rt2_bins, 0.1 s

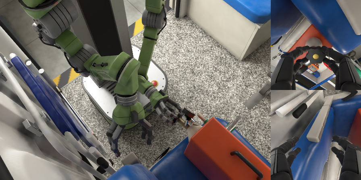R 497 -251 900, 51 -41 -76, 24 91 -33, 93, tips 18 -54 147, 18 54 147, -18 54 147, -18 -54 147. L 455 -1 577, 100 4 0, -3 71 -71, 30, tips 20 22 146, 18 -25 147, -18 -29 146, -18 28 146. Camera 700 -303 1740, -37 19 -91, 62 78 -9

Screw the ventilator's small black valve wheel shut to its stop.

0 128 128 128 128 128 128 68 128 128 128 128 128 128 128 128 128 128 128 128 128 128 128 166 130 128 224 128 128 128 128 128 128 128 128 128 128 128 128
